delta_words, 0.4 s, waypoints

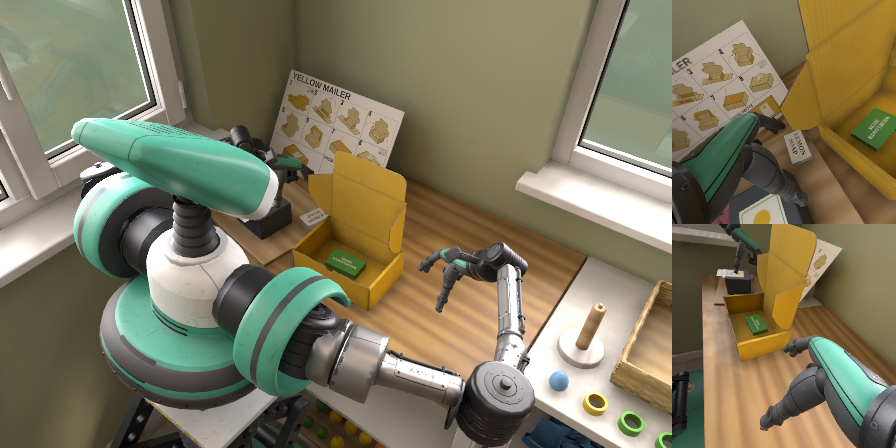R 206 948 833, -42 90 -7, -16 0 99, 96, tips 15 -12 123, 24 105 124, 7 106 125, -10 40 66, -22 39 60. L -116 958 1170, 15 97 -19, -79 0 -61, 96, tips 15 12 123, 24 -104 125, 6 -105 125, -10 -40 66, -22 -39 59. Base. Camera 1886, -1 67 74, 100 1 0

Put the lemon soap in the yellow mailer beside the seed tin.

R near 1t500500500i500500500m500500500r500500500l500500500 L right 47 down 44 away 24 tipnear 1 cw 3 tipright 2t500500500i500498500m500500500r500500500l500500500
